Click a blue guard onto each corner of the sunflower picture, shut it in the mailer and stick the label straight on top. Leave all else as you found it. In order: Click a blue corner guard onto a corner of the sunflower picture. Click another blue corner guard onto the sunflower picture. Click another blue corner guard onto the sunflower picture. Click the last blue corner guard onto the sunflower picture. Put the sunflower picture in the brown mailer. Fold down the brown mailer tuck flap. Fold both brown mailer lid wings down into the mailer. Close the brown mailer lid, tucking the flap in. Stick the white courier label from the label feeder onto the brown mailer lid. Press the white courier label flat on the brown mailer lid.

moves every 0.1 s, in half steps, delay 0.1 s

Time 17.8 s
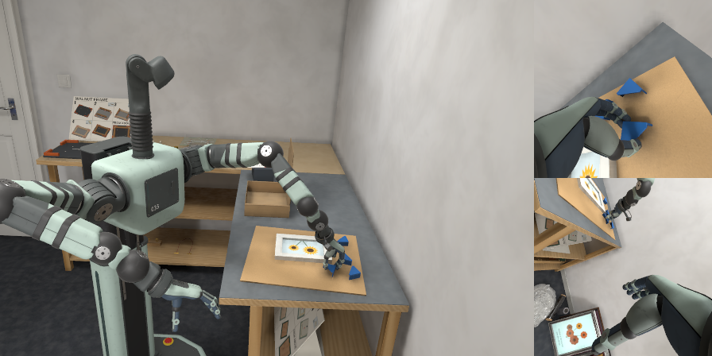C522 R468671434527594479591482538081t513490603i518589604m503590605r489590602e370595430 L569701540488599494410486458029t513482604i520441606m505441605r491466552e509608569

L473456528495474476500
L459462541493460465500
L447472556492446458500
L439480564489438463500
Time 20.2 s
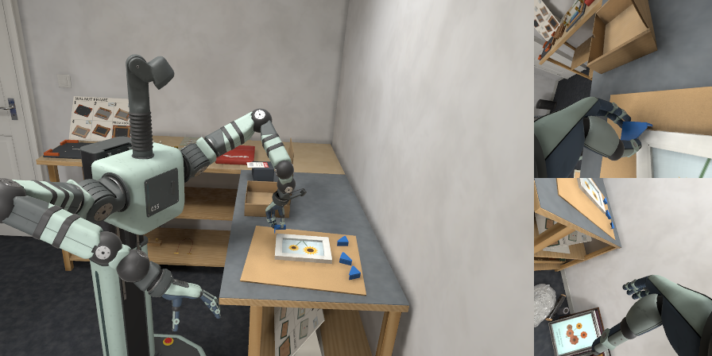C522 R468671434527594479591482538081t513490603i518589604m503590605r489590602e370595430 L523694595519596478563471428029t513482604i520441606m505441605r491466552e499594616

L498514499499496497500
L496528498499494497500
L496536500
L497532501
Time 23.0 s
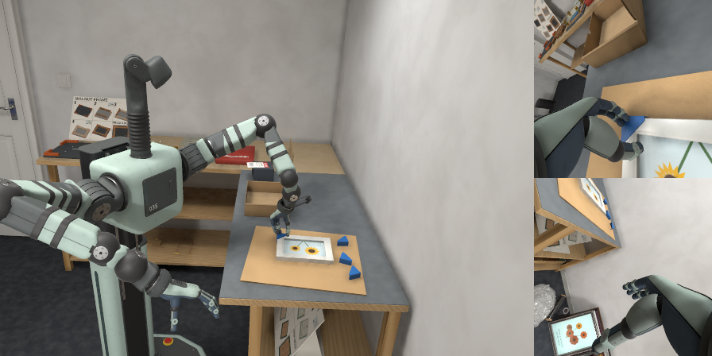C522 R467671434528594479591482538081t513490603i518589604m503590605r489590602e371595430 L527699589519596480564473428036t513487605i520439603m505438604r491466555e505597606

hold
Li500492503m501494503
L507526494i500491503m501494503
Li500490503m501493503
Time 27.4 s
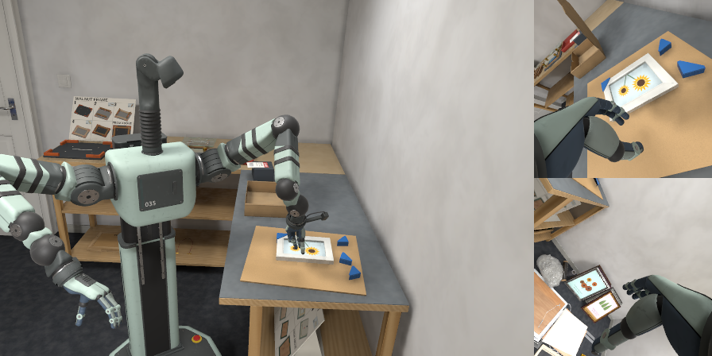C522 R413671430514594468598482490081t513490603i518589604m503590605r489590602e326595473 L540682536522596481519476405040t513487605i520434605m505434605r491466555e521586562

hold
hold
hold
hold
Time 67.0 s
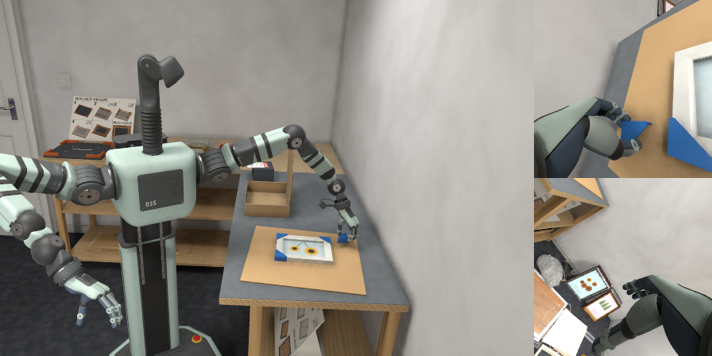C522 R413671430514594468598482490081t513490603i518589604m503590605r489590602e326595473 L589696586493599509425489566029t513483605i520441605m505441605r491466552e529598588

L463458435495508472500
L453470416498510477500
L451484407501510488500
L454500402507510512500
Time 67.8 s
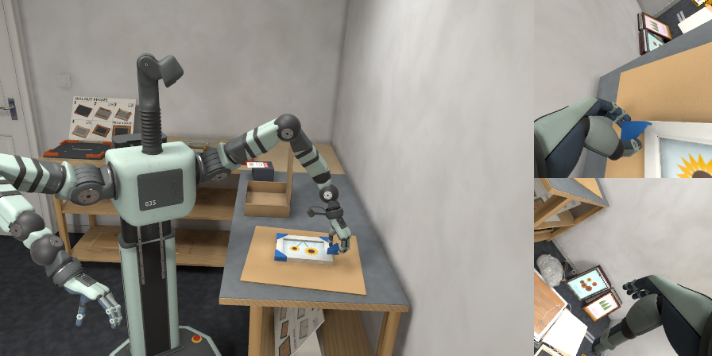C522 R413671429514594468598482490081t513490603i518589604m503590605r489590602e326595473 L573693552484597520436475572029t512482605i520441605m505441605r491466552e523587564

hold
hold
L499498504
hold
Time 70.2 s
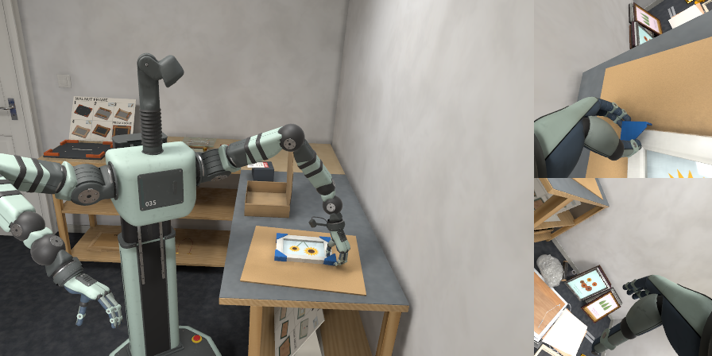C522 R413671430514594468598482490081t513490603i518589604m503590605r489590602e326595473 L572702551480596522436470571029t512483605i520441605m505441605r491465551e526593561

L497498503500502500500
L494498507498504500500t500499500i500501500m500501500
L491498512t500501500i500499500m500499500
L486498515
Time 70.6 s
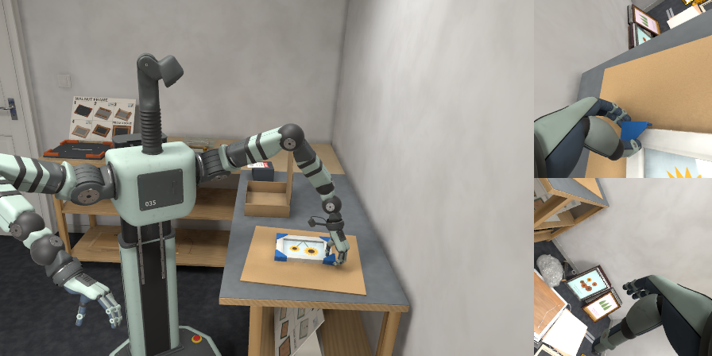C522 R413671430514594468598482490081t513490603i518589604m503590605r489590602e326595473 L571702552481596522437471572030t512483605i520441606m505441605r491465551e526592562

L486498515t500501500i500499500m500498500
L488498514t500501500i500499500
L494496507t500504500i500497500m500497500
L498492501i500494500m500495500r500500501
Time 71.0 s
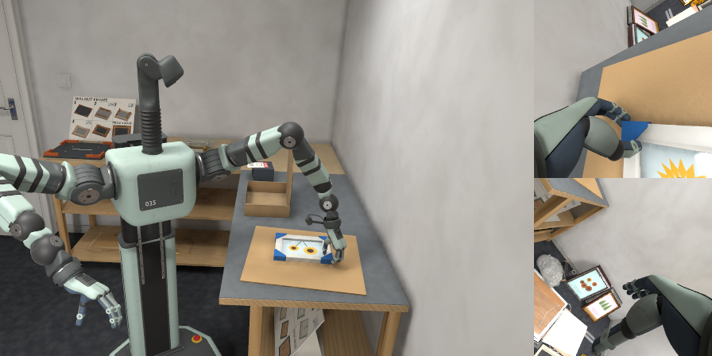C522 R413671430514594468598482490081t513490603i518589604m503590605r489590602e326595473 L569701555481596522437471572034t512485605i520438606m505438606r491465551e525591563

L498480500m500494500r500501503
L498470501t501501500i499497500m500497500
L492470508i499500500r500501503
L484478515i500501500m500501500
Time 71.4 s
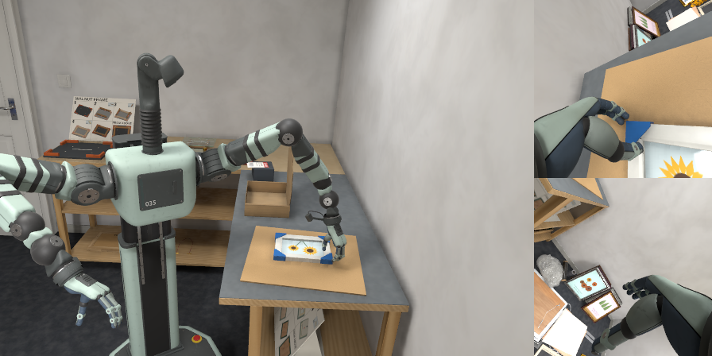C522 R413671430514594468598482490081t513490603i518589604m503590605r489590602e326595473 L569697555481596522437471572041t512487605i520433606m505433606r491466554e523588563

L483494518
L488506516
L493516511
L497520505
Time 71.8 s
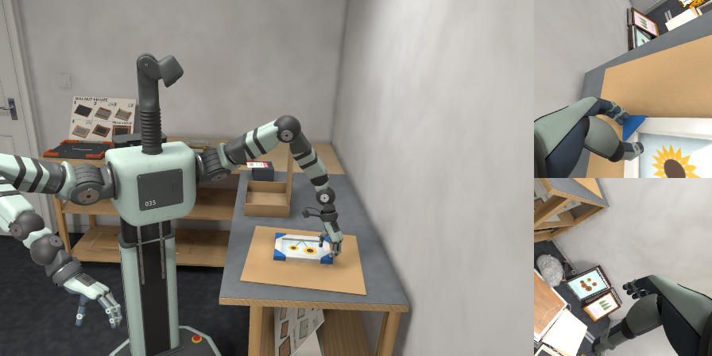C522 R413671430514594468598482490081t513490603i518589604m503590605r489590602e326595473 L566697558481596522437471572041t513487605i520434606m505434606r491466555e523587564

L497522503
L494526507502500500500m500499500
L494526509
L493526511i500496501m500497501
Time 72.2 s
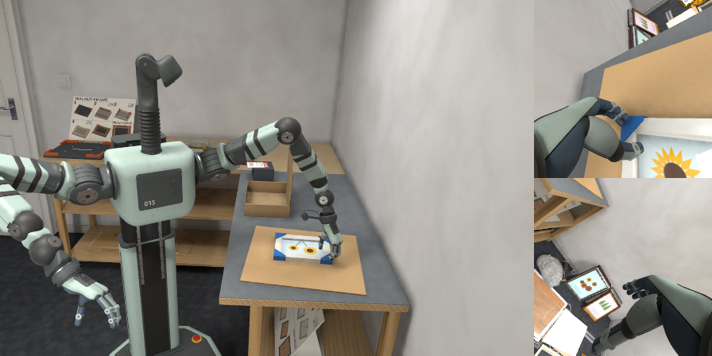C522 R412671430514594468598482490081t513490603i518589604m503590605r489590602e326595473 L566698557483596521437473573037t513487605i519438604m505437604r491466555e524589564

Li500495501m501496501
Li501493502m501495502
Li501492502m501494502
Li501491502m501493502
Lm501493502
Li501490502m501492502
L493522511i501489502m501491502
L493510511t500501500i501488502m501490502
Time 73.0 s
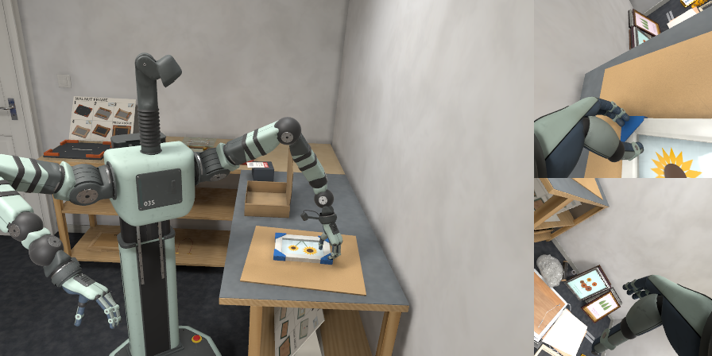C522 R412671430514594468598482490081t513490603i518589604m503590605r489590602e326595473 L566698557484597520437474573037t513487605i520438605m505437605r491466555e524588565

L494494509i501487501m501490501
L494476507499494498500
L493462502493484486500
L485464502483470469500i500503500m499504500
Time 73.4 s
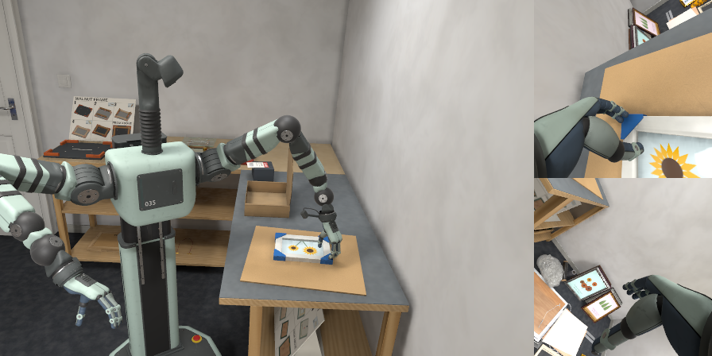C522 R413671430514594468598482490081t513490603i518589604m503590605r489590602e326595473 L566696558483596520435474572048t513488605i520427606m506428606r491466555e522586565

L479474503476458457500i499507500m499506500
L474484504473448452500i499508499m499506499
L476492504474444456500
L481496503477450468500
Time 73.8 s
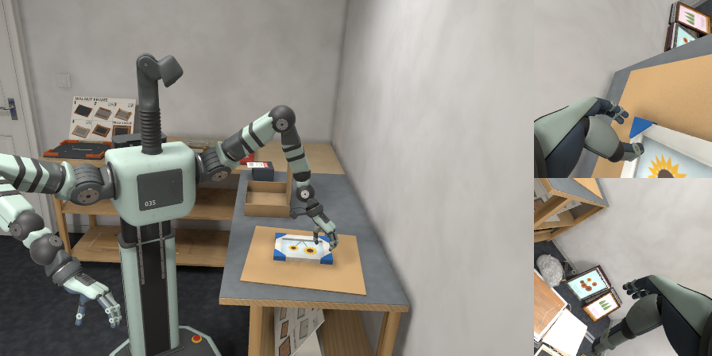C522 R412670430514594468598482490081t513490603i518589604m503590605r489590602e326595473 L562690558511599501412509547043t513488605i520432606m505432605r491466555e518579569

L485498502483458479500
L487498501487462486500
L485500502488464489500
L485500502487464493500e485518420
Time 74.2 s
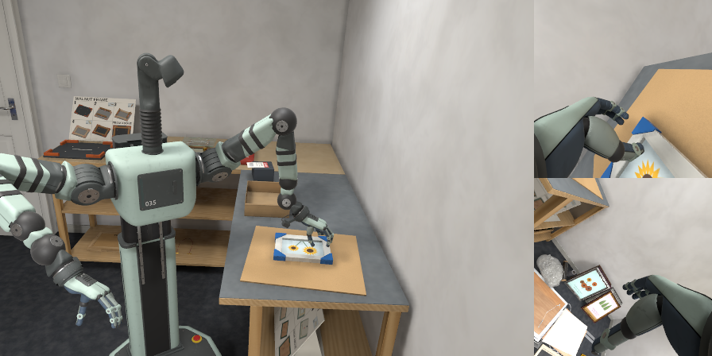C522 R413671430514594468598482490081t513490603i518589604m503590605r489590602e326595473 L560690558526596495405527516042t513488605i520433605m505433605r491466555e518582560

L487498501486464497500e486522424
L489496501488462497500e482526421
L491496504488462497500e479530420
L487498503484450500500
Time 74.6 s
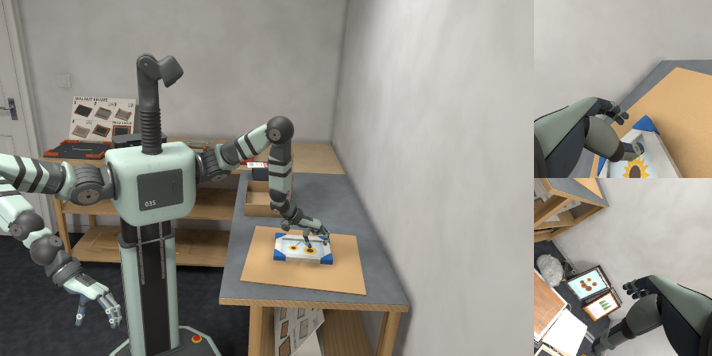C522 R413671430514594468598482490081t513490603i518589604m503590605r489590602e326595473 L557690557530595493405530489042t513488605i520433605m505433605r491466555e514587544

L481498503478432505500
L477500502478422507500
L475500500479420509500
L476502498483420512500
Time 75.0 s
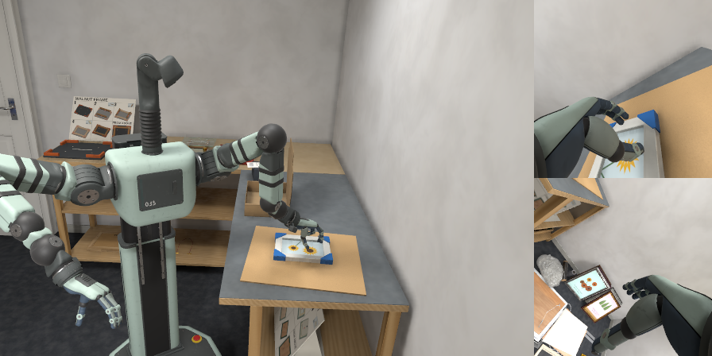C522 R413671430514594468598482490081t513490603i518589604m503590605r489590602e326595473 L553690557530595494421522443042t513488605i520433605m505433605r491466555e508586537

L478504499489420518500
L480510499501422523500
L482514498510424527500
L484514496514434526500
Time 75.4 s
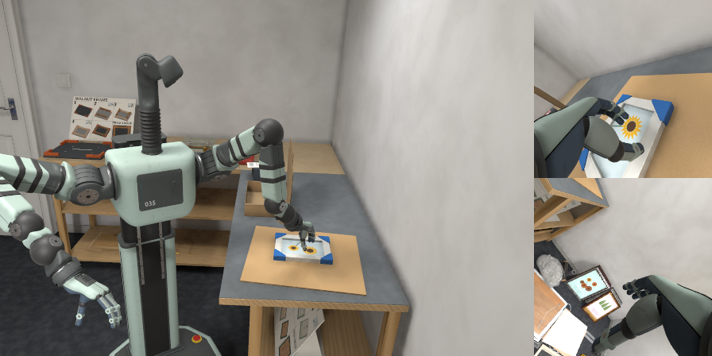C522 R413671430514594468598482490081t513490603i518589604m503590605r489590602e326595473 L548691557519598504463511408042t513488605i520433605m505433605r491466555e509586538

L486512499515448524500
L489508501510468517500
L495502503504486507500
L497500503501496502500
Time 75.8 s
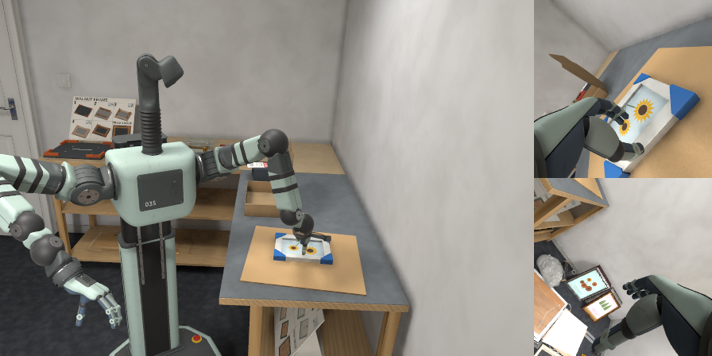C522 R413671430514594468598482490081t513490603i518589604m503590605r489590602e326595473 L545694556502599516493516402042t513488605i520433605m505433605r491466555e511591536

hold
L500500502
hold
hold
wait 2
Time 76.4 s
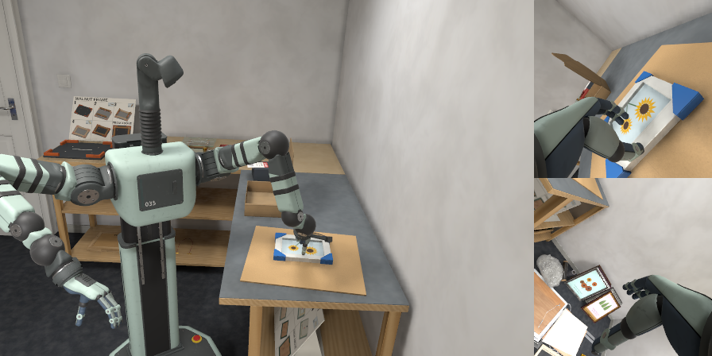C522 R413671430514594468598482490081t513490603i518589604m503590605r489590602e326595473 L545694557501599517494517402042t513488605i520433605m505433605r491466555e512592536

hold
L501500504
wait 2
L500518500
L500536500500502500500
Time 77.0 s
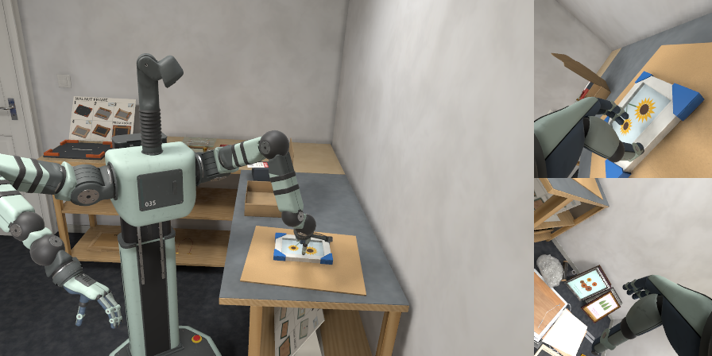C522 R413671430514594468598482490081t513490603i518589604m503590605r489590602e326595473 L545694557501599517494517402042t513488605i520433605m505433605r491466555e512593535

L500542500
L502538500
L500530502
L499522504
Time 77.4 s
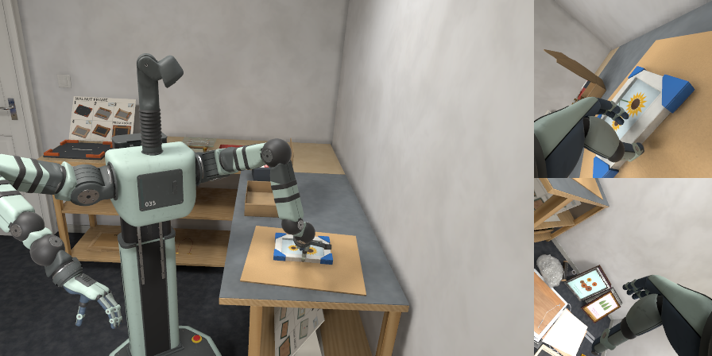C522 R413671430514594468598482490081t513490603i518589604m503590605r489590602e326595473 L546702556501599517493517402042t513488605i520433605m505433605r491466555e514600533

L500512502
hold
hold
hold
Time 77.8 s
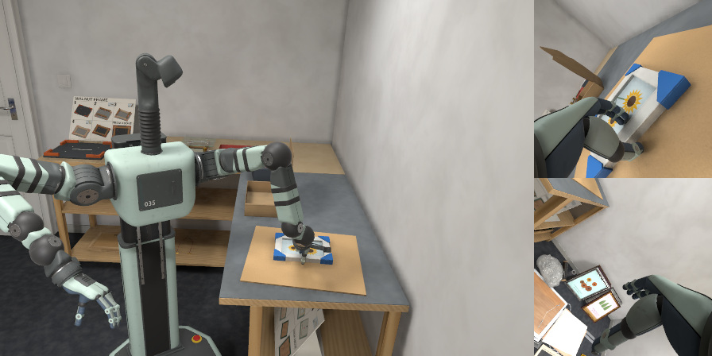C522 R412671430514594468598482490081t513490603i518589604m503590605r489590602e326595473 L545704556502599516493516402042t513487604i520433605m505433605r491466555e515600533

L499502504t500498500i500503500m500503500
L499500504t500497500i500505500m500505500
L501498504
Lt500496500i500504500m500505500
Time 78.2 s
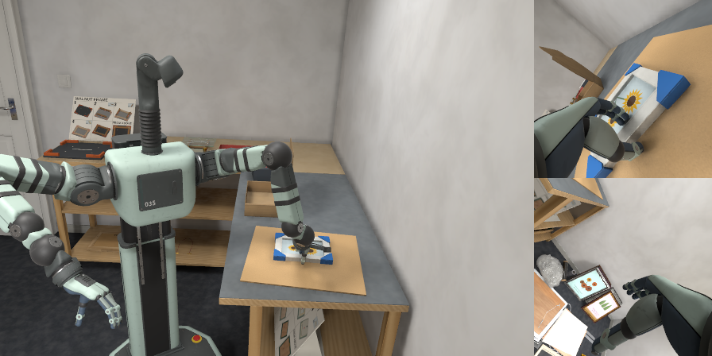C522 R413671430514594468598482490081t513490603i518589604m503590605r489590602e326595473 L545704556501599516493516402037t513486604i520437605m505436605r491466555e515600534

Lt500496500i500504500m500504500
Lt500496500i500504500m500504500
Lt500496500i500504500m500504500
Lt500496500i500504500m500504500
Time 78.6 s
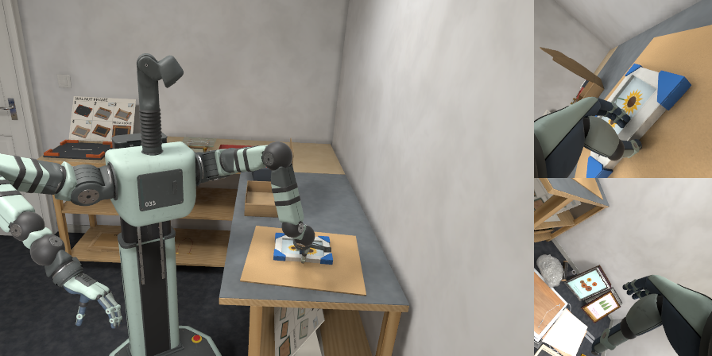C522 R413671430514594468598482490081t513490603i518589604m503590605r489590602e326595473 L546704557501599517493517402028t513482604i520441605m505441605r491466555e514600533

Lt500496500i500504500m500504500
Lt500501500i500504500m500505500
Lt500494499i500502499m500502499
Lt502481495i499507498m500507497r500500498
Lt503469488i498513495m500512494
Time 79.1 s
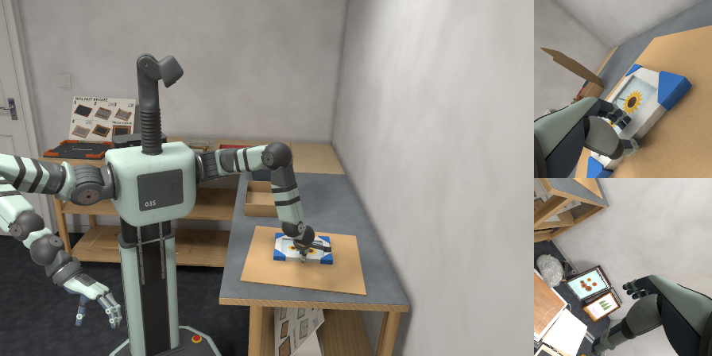C522 R413671430514594468598482490081t513490603i518589604m503590605r489590602e326595473 L546704557501599517493517402023t513480604i520445605m505445605r491466555e514600533

Lt504467486i498515495m499514493r500500497
L500498502t504468486i498516494m499516493
L500488502r500500498
L498474501i498517494r500500498
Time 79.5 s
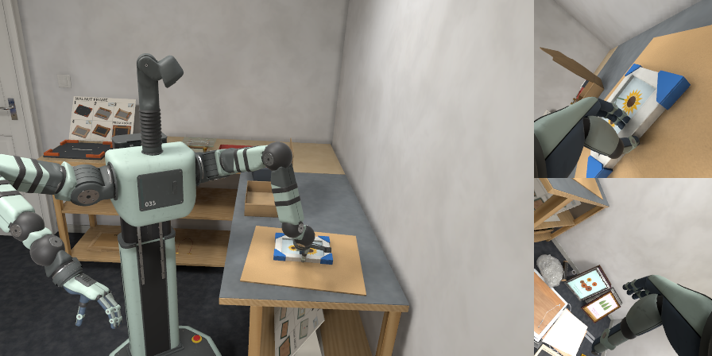C522 R413671430514594468598482490081t513490603i518589604m503590605r489590602e326595473 L546703556501599517493517402020t513477604i519444605m505445605r491466552e514599534

L498454501r500500498
L496438501500502500500
L485432492500512500500t503470487m500517492r500499498
L472438481500522500500
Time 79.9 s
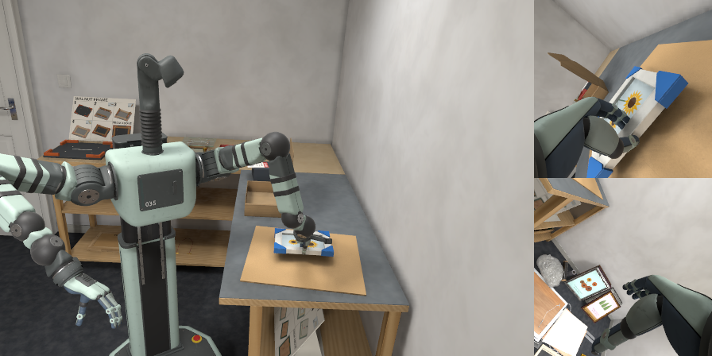C522 R413671430514594468598482490081t513490603i518589604m503590605r489590602e326595473 L545692556502599516489516402020t513477604i519444605m505444605r491466550e510590536

L455452464500536500500
L442464453500548500500r500499498
L434474449498556501500
L433480448498558501500
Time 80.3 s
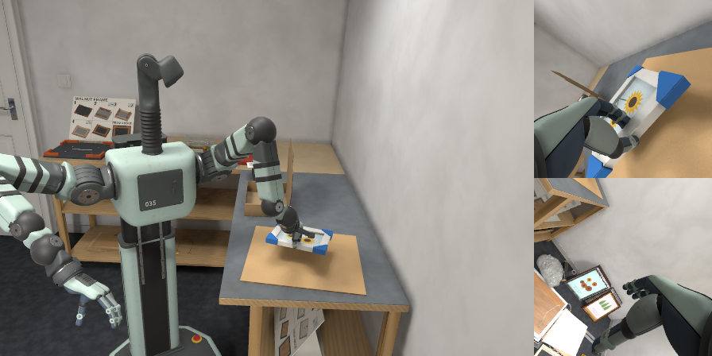C522 R413671430514594468598482490081t513490603i518589604m503590605r489590602e326595473 L534684546506599513459514410020t513477604i519444605m507444605r491465548e498579534

L433486448500558502500
L434490449500556502500
L436494449498556501500
L434496449498556501500
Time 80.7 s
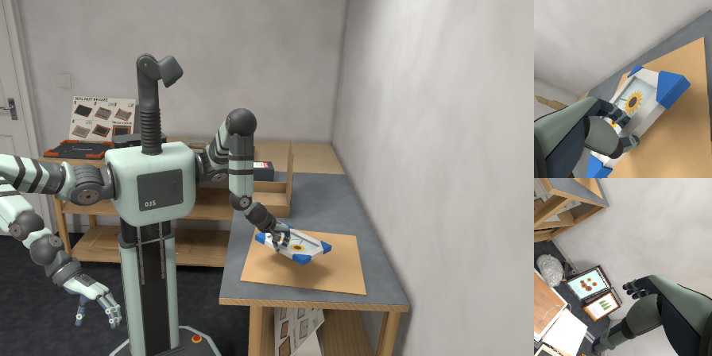C522 R413671430514594468598482490081t513490603i518589604m503590605r489590602e326595473 L520682535509599508425512435020t513477604i519444605m507444605r491465547e483574530

L434496449497558503500
L436496449499556504500m498518491r500499499
L436496449500556502500e465498493
L436496449500556502500e480500497
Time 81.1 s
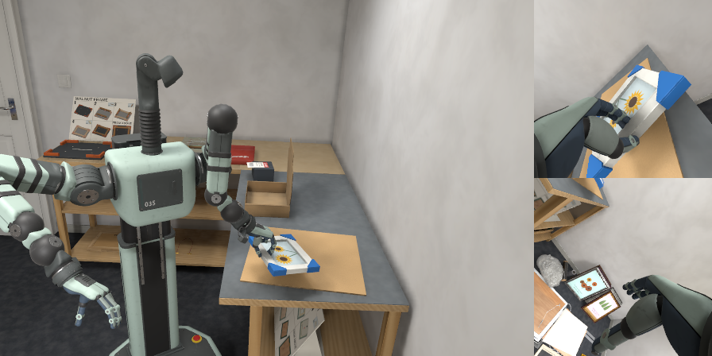C522 R412671430514594468598482490081t513490603i518589604m503590605r489590602e326595473 L506682523509600504405510471020t513477604i519444605m507444605r491464547e472572528

L436496449499558504500e490500500
L438492450499558504500e492500500
L437490447500556502500e484498500
L437490447500556502500e490500500
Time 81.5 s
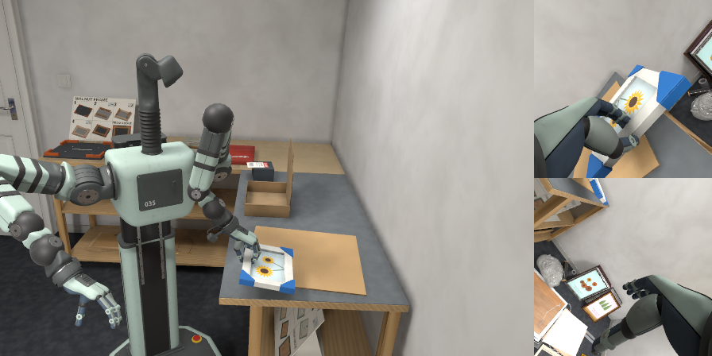C522 R413671430514594468598482490081t513490603i518589604m503590605r489590602e326595473 L492681512507600500401507512020t513477604i519444605m507444605r491464546e469572529

L436490449500558502500e504502499
L436488449499558504500
L439488448499556504500
L437488447500556502500
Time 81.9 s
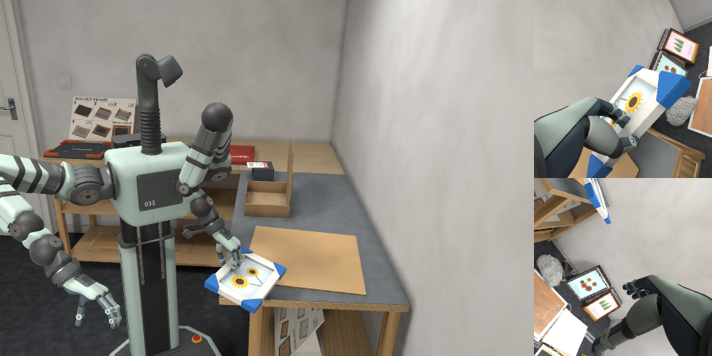C522 R413671430514594468598482490081t513490603i518589604m503590605r489590602e326595473 L479679500504600499415504552020t513477604i519444605m507444605r491464546e469571529

L437488447501556502500
L438488450501556502500
L447488456500548502500
L459492467500538502500
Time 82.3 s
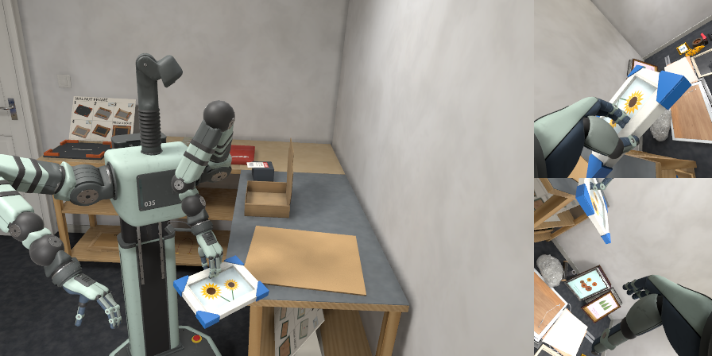C522 R412671430514594468598482490081t513490603i518589604m503590605r489590602e326595473 L466678489501600499441501580020t512477604i519444605m507444605r491464546e472570531

L478494482500522500500
L493496496498508500500t505470488i499517494m497519491
hold
hold
